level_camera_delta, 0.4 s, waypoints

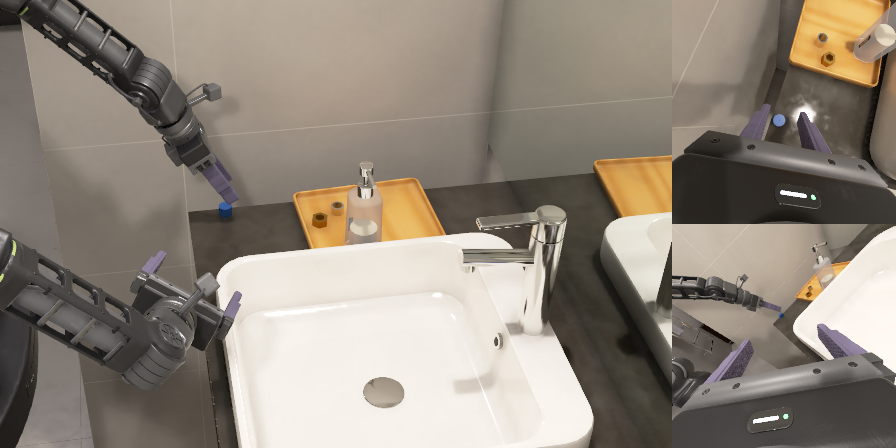R -177 1054 1200, 10 36 93, 89 40 -25, 110. L -171 1184 1604, 45 88 14, 29 0 -96, 48. Camera 1247, 1 62 79, 100 -2 0

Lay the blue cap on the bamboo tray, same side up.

R500500500500500500500 L486508500500500501500
